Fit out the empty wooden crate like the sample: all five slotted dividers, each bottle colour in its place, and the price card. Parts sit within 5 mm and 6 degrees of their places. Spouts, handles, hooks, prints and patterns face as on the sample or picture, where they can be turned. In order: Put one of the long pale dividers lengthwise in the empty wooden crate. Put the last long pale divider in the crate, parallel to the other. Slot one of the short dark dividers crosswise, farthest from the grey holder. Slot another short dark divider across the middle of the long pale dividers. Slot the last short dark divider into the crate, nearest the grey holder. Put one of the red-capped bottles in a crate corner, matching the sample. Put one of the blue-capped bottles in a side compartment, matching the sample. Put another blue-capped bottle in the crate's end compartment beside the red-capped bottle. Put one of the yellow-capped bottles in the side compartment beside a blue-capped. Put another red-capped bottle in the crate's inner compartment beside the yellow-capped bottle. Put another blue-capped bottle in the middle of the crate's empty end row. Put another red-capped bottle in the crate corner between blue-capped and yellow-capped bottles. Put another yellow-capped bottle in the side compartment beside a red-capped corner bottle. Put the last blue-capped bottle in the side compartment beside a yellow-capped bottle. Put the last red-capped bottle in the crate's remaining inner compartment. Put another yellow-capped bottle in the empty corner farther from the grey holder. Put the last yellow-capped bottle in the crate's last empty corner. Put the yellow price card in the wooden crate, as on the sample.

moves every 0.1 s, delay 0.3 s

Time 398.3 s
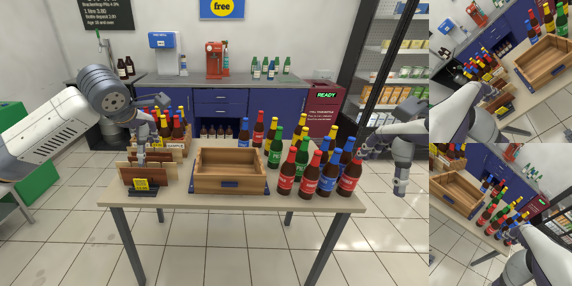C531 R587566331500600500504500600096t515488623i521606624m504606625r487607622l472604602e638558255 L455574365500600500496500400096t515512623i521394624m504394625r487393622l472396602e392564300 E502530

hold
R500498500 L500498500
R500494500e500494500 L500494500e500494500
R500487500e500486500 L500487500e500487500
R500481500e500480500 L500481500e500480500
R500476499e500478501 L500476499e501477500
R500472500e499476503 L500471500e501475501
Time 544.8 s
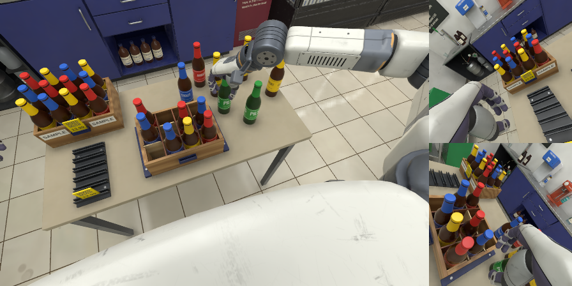C561 R510616362501600500419501558041t514519624i524575625m506575625r490541566l479539559e605557321 L368607303500600500551500414013t515467625i524439626m507439626r490460566l479461559e363554200 E480561

R539502541500508500500
R540502541500508500500
R540501540500508500500
R539501540500508500500
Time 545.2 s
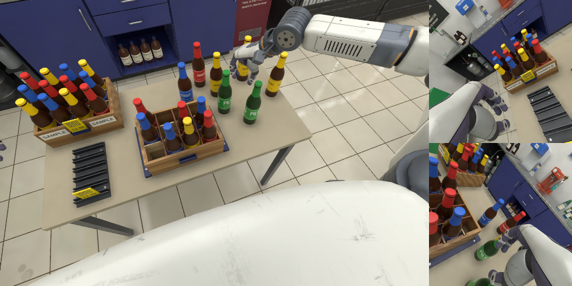C561 R526617379501600500426501567041t514519624i524575625m506575625r490540566l479539559e610556317 L368607303500600500551500414013t515467625i524439626m507439626r490460566l479461559e363554200 E480561

R539501540501507500500e496500504
R539502541501507500500e493499507
R540502541501508500500
R538504540500508500500
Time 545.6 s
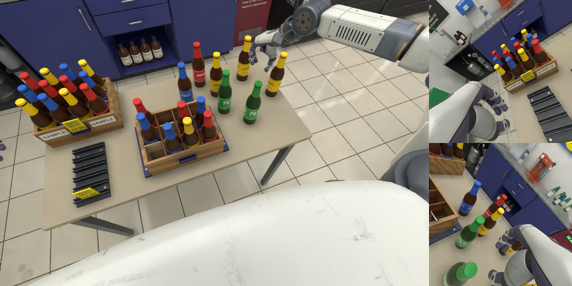C561 R543617396501600499434501575041t514519624i524575625m506575625r490540566l479539559e611556316 L368607303500600500551500414013t515467625i524439626m507439626r490460566l479461559e363554200 E480561

R538506539500507500500
R532508534500506500500
R527510527500506500500
R519509519501505499500
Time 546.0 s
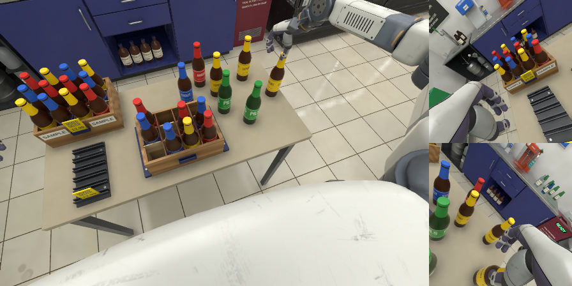C561 R560618413500600499442501582041t514519624i524575625m506575625r490540566l479539559e607557320 L368607303500600500551500414013t515467625i524439626m507439626r490460566l479461559e363554200 E480561

R511506512501503499500
R505503506
hold
hold
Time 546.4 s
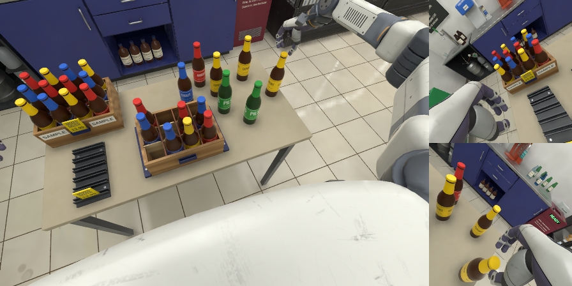C561 R570622424500600499448501586041t514519624i524575625m506575625r490540566l479539559e599561325 L368607303500600500551500414013t515467625i524439626m507439626r490460566l479461559e363554199 E480561

hold
R500507500t501501500
R500515500t501505500i500495500m500495500
R499521500
R500522500t500504500i500495500m500495500
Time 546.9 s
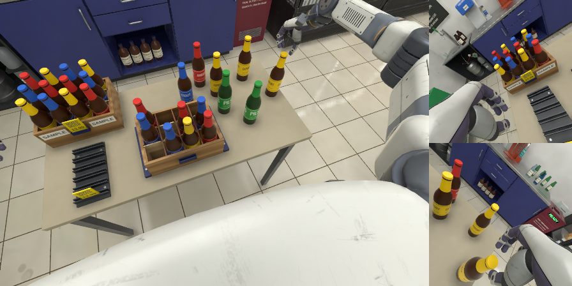C561 R571623425500600500449500586041t514519624i524575625m506575625r490540566l479539559e597562326 L368607303500600500551500414013t515467625i524439626m507439626r490460566l479461559e363554200 E480561

R500519500t500504500i500495500m500495500
R500513500i500495500m500495500
R500507500t500504500i500495500m500495500
Rt500499500i500495500m500495500
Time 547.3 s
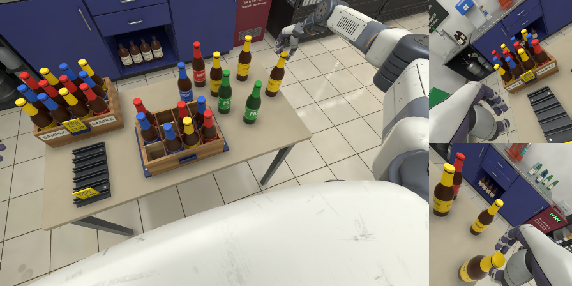C561 R571630425500600500449501586032t515523624i524570625m506570625r490540566l479539559e596565326 L368607303500600500551500414013t515467625i524439626m507439626r490460566l479461559e363554199 E480561

R500502500i500495500m500498500
Rt500506499i500498499m500498499
Rt501518495i499495498m500494497r500500498l500500498
Rt502528491i498491496m499490495r500500497
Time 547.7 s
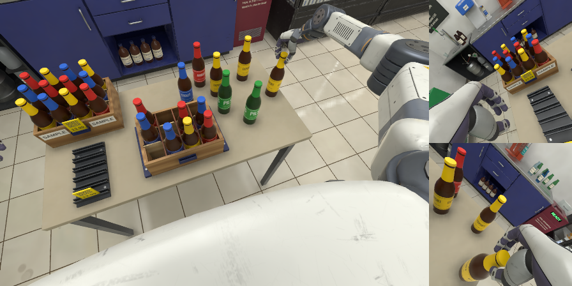C561 R571634425500600500449500586025t515524625i524564626m506564626r490540566l479539559e594567327 L368607303500600500551500414013t515467625i524439626m507439626r490460566l479461559e363554200 E480561

Rt503529490i498488496m499487495l501500497
Ri498487496r500500497
R500500500t501519494i499491497m500490496r500500497l501501498
R500494500500501500500t501518495r500500497l500500498
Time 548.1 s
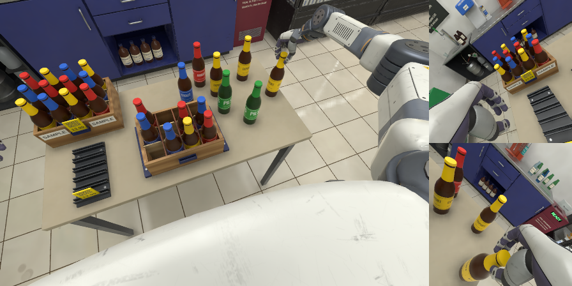C561 R571634425500600500449500586021t516527624i524563625m506564625r490540564l479539558e594567327 L368607303500600500551500414013t515467625i524439626m507439626r490460566l479461559e363554200 E480561

R501485501m500491496r500500497l500500498e506487498
R500468501500503500500t501520494m500490496r500500497l500500498e510481498
R499452500500504500500t501523492i498490497m500489495l500501498e513476495
R499442499501504500500t502526491i498489497m500487495r500501498l500501498e513476496
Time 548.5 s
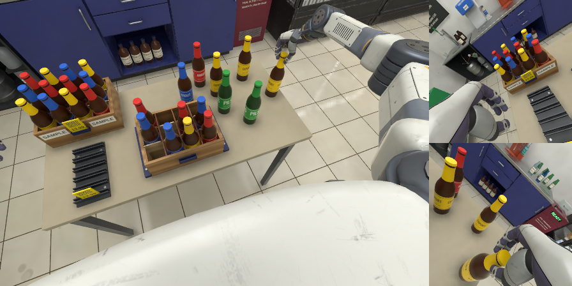C561 R571634424501600499449501586021t516527624i524563625m506564625r490540561l479540555e595566326 L368607303500600500551500414013t515467625i524439626m507439626r490460566l479461559e363554199 E480561

R499440499500505500500t502527490i498488496m499487494l500501498e510475496
R498440500500505501500r499501498e507477497
R497441499500505500500m499486494r499501499l500501499e505476499
R493443497500505500500
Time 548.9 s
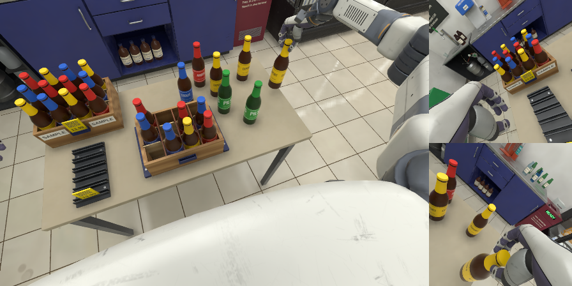C561 R571618424501600500454501589021t516527624i524563625m507564625r490540558l479541553e600558325 L368607303500600500551500414013t515467625i524439626m507439626r490460566l479461559e363554199 E480561

R487444493500506500500r500502499
R478449488500507500500
R469455485500507500500
R461466481500506500500
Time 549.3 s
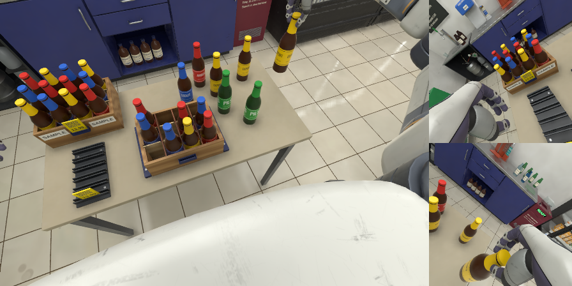C561 R569594424500600500461500592021t516528624i524563625m506564625r490541557l478542551e602548323 L368607302500600500551500414013t515467625i524439626m507439626r490460566l479461559e363554199 E480561

R454476478500506500500e496487502
R451487476499506500500e494490503
R449493475499506500500e491492505
R449498475500505500500e488496508
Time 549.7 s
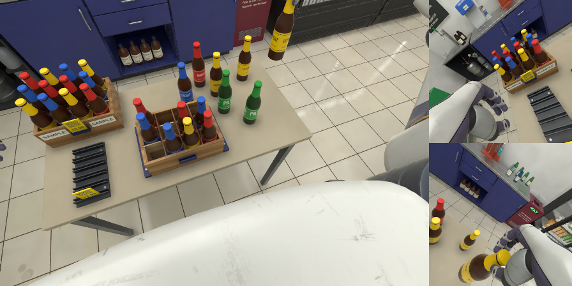C561 R557575418500600500470500595021t516528624i524563625m506564625r490543556l478542551e602542323 L368607303500600500551500414013t515467625i524439626m507439626r490460566l479461559e363554199 E480561

R449500475500505500500e484495510
R449501475500505500500e481494511
R449501475499505500500
R449500475499505501500
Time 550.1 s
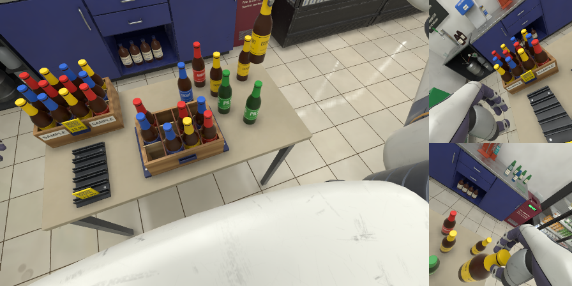C561 R537573408500600500478500598021t516528624i524563625m506565625r490543556l478542551e599539325 L368607303500600500551500414013t515467625i524439626m507439626r490460566l479461559e363554199 E480561

R449501475500505500500
R449500474500505500500e466493514
R450500475500505500500e464493513
R449500475500505500500t501525491m500485493e461493512
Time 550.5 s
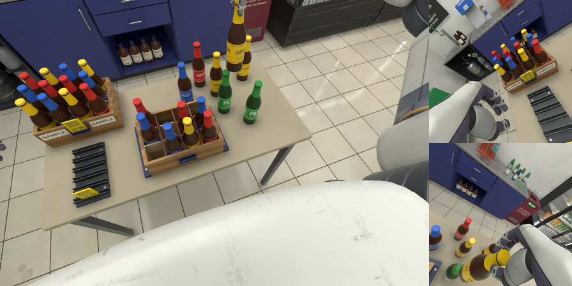C561 R515574398500600499485501599021t516528624i524563625m506565625r490543556l478542551e590537331 L368607303500600500551500414013t515467625i524439626m507439626r490460566l479461559e363554199 E480561

R449501474500505500500e457495511
R450501475500505500500e457494508
R449501475500505500500e453494506
R450504475500505500500e451497504
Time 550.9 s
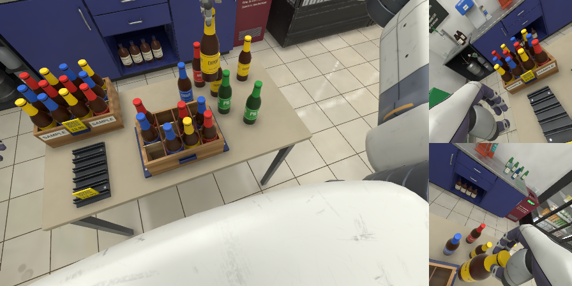C561 R493575387500600500493500600019t516529624i524561624m506565625r490543556l478542551e574535336 L368607303500600500551500414013t515467625i524439626m507439626r490460566l479461559e363554199 E480561

R451508475500505500500e450502502
R455518477500506500500e452507500
R459527480500506500500e455512498
R468537484500506500500e463517497
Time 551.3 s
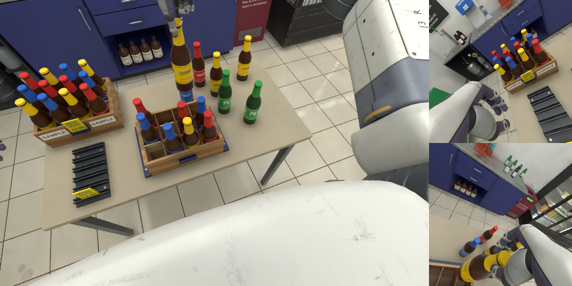C561 R472576377500600500500500600019t516529624i524561624m506565625r490543556l478542551e555533339 L368607303500600500551500414013t515467625i524439626m507439626r490460566l479461559e363554199 E480561

R479540489500506500500e473519497
R488537493500505501500e482518498
R495530496500503501500
R499521498500502500500
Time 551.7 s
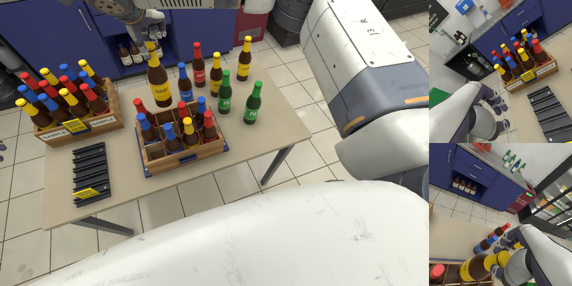C561 R455588369501600500509500600019t516529624i524561624m506565626r490543556l478542551e536538339 L368607303500600500551500414013t515467625i524439626m507439626r490460566l479461559e363554199 E480561

R500512499
hold
R500500499
hold
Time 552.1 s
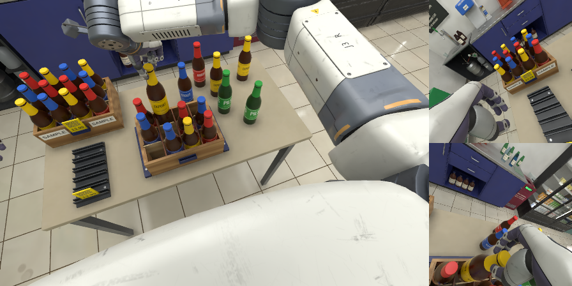C561 R451602367500600499515501599019t516529624i524561624m506565625r490543556l478542551e531545338 L368607303500600500551500414013t515467625i524439626m507439626r490460566l479461559e363554199 E480561

hold
Rt500525491i498491497m499484492
hold
R501497499
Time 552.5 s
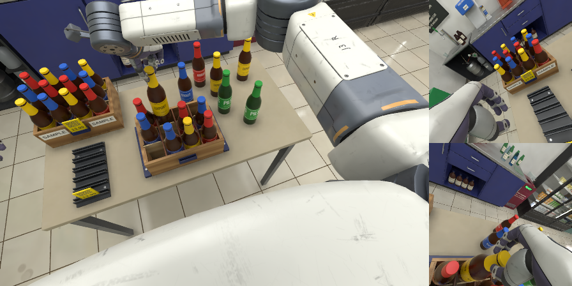C561 R451604367500600499515501599019t516529624i524561624m506565625r490543556l478542551e531546338 L368607303500600500551500414013t515467625i524439626m507439626r490460566l479461559e363554199 E480561

hold
hold
R500497500500501500500
hold
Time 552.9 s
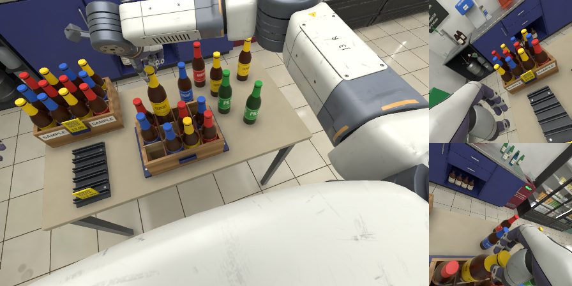C561 R452603367500600499515501599019t516529624i524561624m505565625r490543556l478542551e531546338 L368607303500600500551500414013t515467625i524439626m507439626r490460566l479461559e363554199 E480561

hold
R498502499502500499500
R496507500503500498500
R496514500
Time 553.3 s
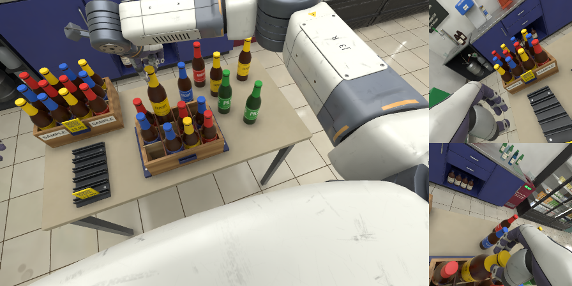C561 R452603367500600499516501599019t516529624i524561624m505565625r490543556l478542551e531546338 L368607303500600500551500414013t515467625i524439626m507439626r490460566l479461559e363554199 E480561

R498520500
R500529500e497513499
R501536499e497517498
R501537499e497520498
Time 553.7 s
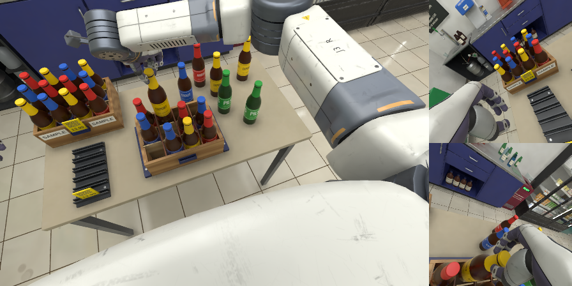C561 R450607367502600502516498599019t516529624i524561624m505565625r490543556l478542551e528547337 L368607303500600500551500414013t515467625i524439626m507439626r490460566l479461559e363554199 E480561

R500534499e496520497
R500527499e496517497
R500518500t500519494i498493498m500487494e498508498
R502512499t500506498i499498499m500496498
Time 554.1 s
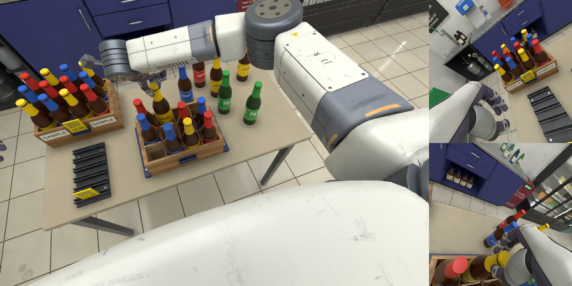C561 R450622367502600502516498599019t515529624i524561624m505565625r490543556l478542551e527555337 L368607303500600500551500414013t515467625i524439626m507439626r490460566l479461559e363554199 E480561

R503505498t500499500i500501500m500501500
Rt500497500i501503500m500503500
Rt500495500i501505500m500505500
R501500500t500494500i500509500m501506499r500500503l501498502
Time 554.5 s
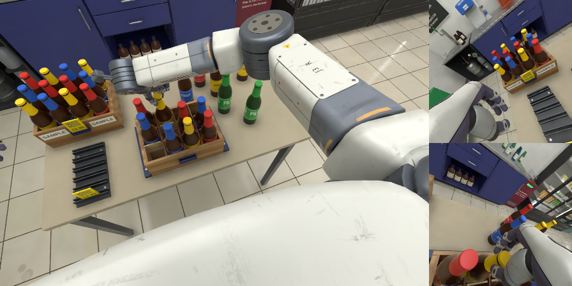C561 R451631367502600502516498599020t515528624i523561625m505565625r490543556l478542551e526560336 L368607303500600500551500414013t515467625i524439626m507439626r490460566l479461559e363554199 E480561

Ri499509501m501505500r500499504l500499503
Rt500498501i499507501m501502500r500498507l501498506
Ri500502500l500499505
Ri500499500r500500503l500500503
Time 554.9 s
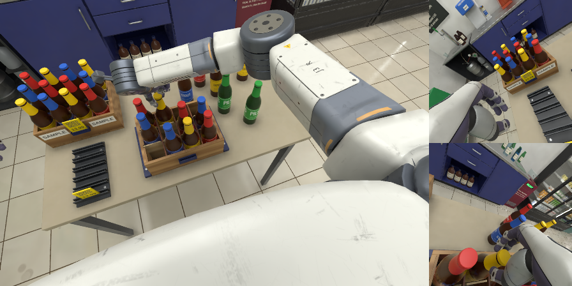C561 R451631367502600502516498599033t515522624i524569625m505571625r490543558l479541552e526560336 L368607303500600500551500414013t515467625i524439626m507439626r490460566l479461559e363554200 E480561

R500501500r500500502l500500502
Rr500500502
hold
Rl500500501
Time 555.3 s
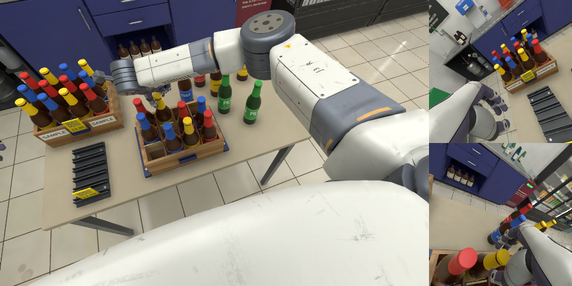C561 R451631367502600502516498599036t515521625i524573625m506572625r490541563l478540557e526560336 L368607303500600500551500414013t515467625i524439626m507439626r490460566l479461559e363554200 E480561

Rr500499501
R500496500i500501500
R500489500
R501476502t500498500i500503500m500502500
R502464506i500502500
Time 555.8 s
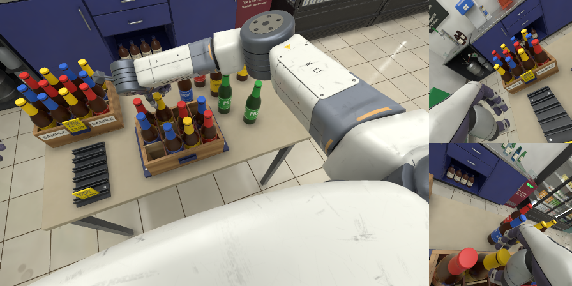C561 R451631367502600502516498599036t515521625i524572625m506572625r490540566l478539559e526560336 L368607303500600500551500414013t515467625i524439626m507439626r490460566l479461559e363554200 E480561

R507464518
R514479533499500500500e514486504
R519493546e513493504
R521502550499500501500e512499503 Le499499500
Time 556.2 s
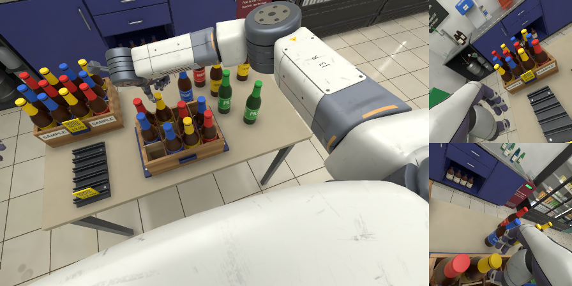C561 R452622368502600502516498599039t515520625i524574625m506574625r490540566l478540559e528556337 L368607303500600500551500414013t515467625i524439626m507439626r490460566l479461559e363554200 E480561

R521507550
R520506549500500501500
R519510543500501501500
R516510537
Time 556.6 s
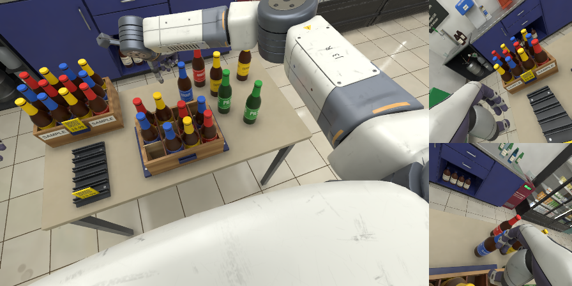C561 R460617387502600500516499599040t515519625i524575625m506574625r490540566l478540559e534553339 L368607303500600500551500414013t515467625i524439626m507439626r490460566l479461559e363553199 E480561

R511510528
R507508518500500500500
R504505509
R501501503
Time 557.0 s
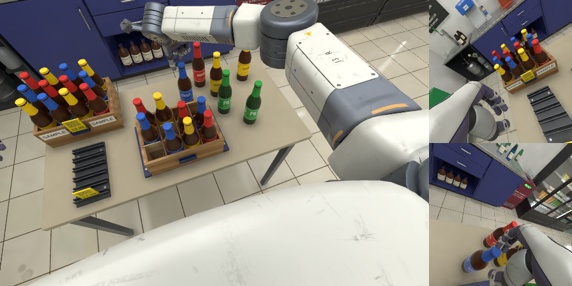C561 R466620403501600500516500599040t515519625i524575625m506574625r490540566l478540559e534556339 L368607303500600500551500414013t515467625i524439626m507439626r490460566l479461559e363553200 E480561

hold
hold
hold
hold
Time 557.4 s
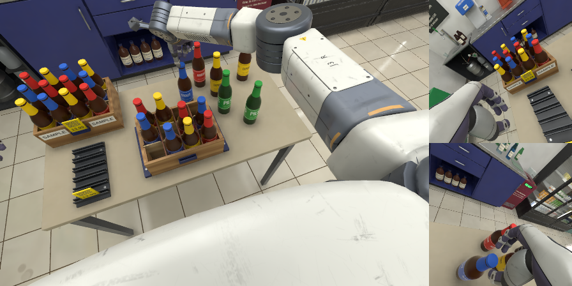C561 R468623408501600500516500599040t515519625i524575625m506574625r490540566l478540559e532558338 L368607303500600500551500414013t515467625i524439626m507439626r490460566l479461559e363553200 E480561

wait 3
R499507500
R499515501t500504500i500495500m500496500
R500522500t500509498i500496499m500497499r500500499l501500500
R501523500t500506500i500496500m500496500r500501500
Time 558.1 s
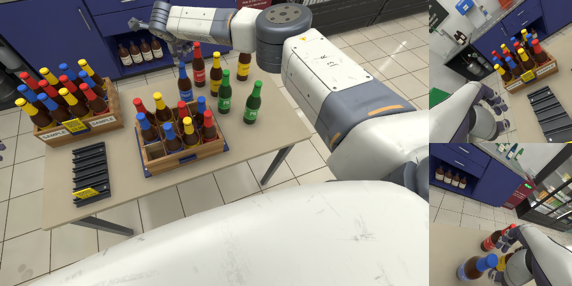C561 R468623408501600500516500599040t515519625i524575625m506574625r490540566l478540559e532558338 L368607303500600500551500414013t515467625i524439626m507439626r490460566l479461559e363553200 E480561

R500518500t500504500i500495500m500496500e496507497
R500513500t500502501i500496501r500500501e495504498
R499506500t500504500i500495500m501495500
R500504500t500505500i500494500m501495500
